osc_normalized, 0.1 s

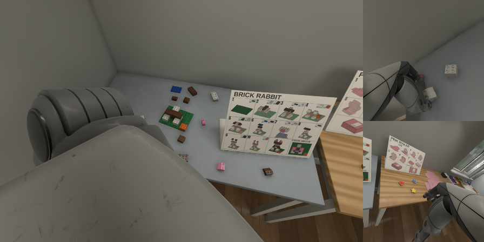R 588 -382 355, 0 0 -100, 100 -2 0, 104, tips 9 -10 133, 25 112 135, 7 113 135, -11 113 131. L 43 620 37, 0 0 -100, 76 -65 0, 26, tips 14 -21 134, 16 -80 136, 7 -47 80, -11 -43 72. Base. Head 55 55. Camera 94 59 767, 33 47 -82, 82 -57 0

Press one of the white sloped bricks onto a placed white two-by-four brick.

[0.000, 0.000, 0.000, 0.000, 0.000, 0.000, -1.00, 0.000, 0.000, 0.000, 0.000, 0.000, 0.000, 0.000, 0.000, 0.000, 0.000, 0.000, 0.000, 0.004, -0.001, -0.022, 0.000, 0.000, 0.000, 0.50, 0.000, 0.000, 0.000, 0.000, 0.000, 0.000, 0.000, 0.000, 0.000, 0.000, 0.000, 0.000, 0.000, 0.000, 0.000, 0.000, 0.000]
